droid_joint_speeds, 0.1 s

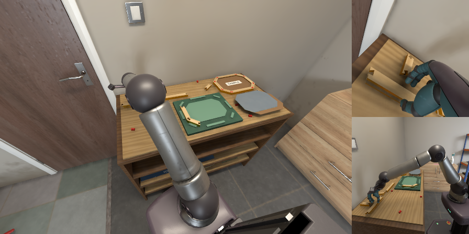R joints -11 41 -14 74 -5 31 23, 721 14 52, 0 0 -100, 96 -27 0, 34, tips 15 22 124, 24 71 125, 7 71 125, -10 40 66, -22 39 59. Torso joints 537. Base. Camera 12 115 603, 59 -34 -73, -49 -87 0

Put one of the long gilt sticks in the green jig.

[-0.02, 0.05, -0.01, 0.04, 0.00, -0.09, 0.03, 0.65, 0.000, 0.000, 0.000, 0.000, 0.000, 0.000, 0.000, 0.000, 0.000, 0.000, 0.000, 0.000, 0.000, 0.000, 0.000, 0.000, 0.000, 0.000, 0.00]
